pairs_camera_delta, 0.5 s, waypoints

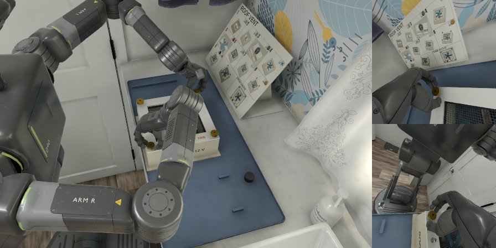R -109 64 904, -2 68 73, -96 -21 17, 30, tips 15 24 124, 24 69 125, 6 69 125, -10 40 66, -22 39 59. L 37 -125 1081, -1 68 73, -69 53 -50, 30, tips 14 -24 124, 24 -69 125, 6 -69 125, -10 -40 66, -21 -39 60. Base. Camera 822, 2 -68 -74

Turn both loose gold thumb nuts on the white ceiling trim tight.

R: position x=+0 y=-1 z=+1 grip=-12 thumb thumb_x=+0 thumb_y=+7 thumb_z=+0 index index_x=-1 index_y=-6 index_z=+1 middle middle_x=+0 middle_y=-7 middle_z=+0 ring ring_x=+0 ring_y=-1 ring_z=-1 little little_x=+0 little_y=+0 little_z=+0 | L: position x=+0 y=+0 z=+0 grip=-12 thumb thumb_x=+0 thumb_y=-5 thumb_z=+0 index index_x=+0 index_y=+8 index_z=+0 middle middle_x=+0 middle_y=+7 middle_z=+0 ring ring_x=+0 ring_y=+0 ring_z=-1 little little_x=+0 little_y=+0 little_z=+0 | base forward=+0 left=+0 turn_left=+0.0
